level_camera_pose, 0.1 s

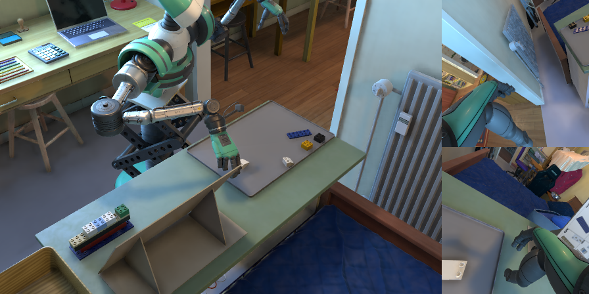R 40 1037 1133, -1 100 0, 49 0 -87, 47, tips 14 16 124, 23 78 125, 6 77 125, -10 40 66, -21 39 60. L 245 904 1932, 0 100 0, -92 0 38, 96, tips 15 12 123, 21 -106 124, 4 -106 125, -13 -107 122, -28 -104 102. Base. Camera 1115, 1 64 77, 100 -1 0
R510759533499600500549500413047t500500500i500500500m500500500r500500500l500500500 L561726733500600500408500538096t500500500i500500500m500500500r500500500l500500500 B500500500

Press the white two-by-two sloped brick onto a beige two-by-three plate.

R522760540499600500545500411047i500501500m499501500
